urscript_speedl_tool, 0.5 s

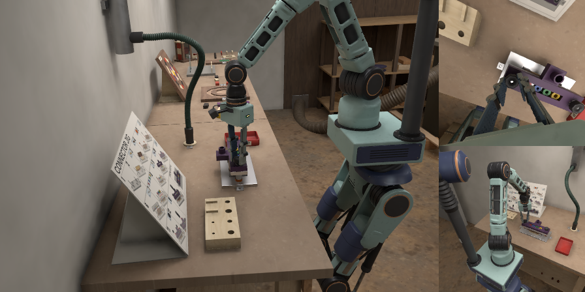R 34 541 1142, 0 100 0, -66 0 75, 28. Base. Camera 1503, -2 40 92, 100 5 0

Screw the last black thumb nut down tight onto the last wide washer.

speedl(in_tool([-0.002, -0.001, 0.000, 0.02, 0.00, 1.97]), a=5)
rq_move(221)
set_base([0.000, 0.000, 0.000])
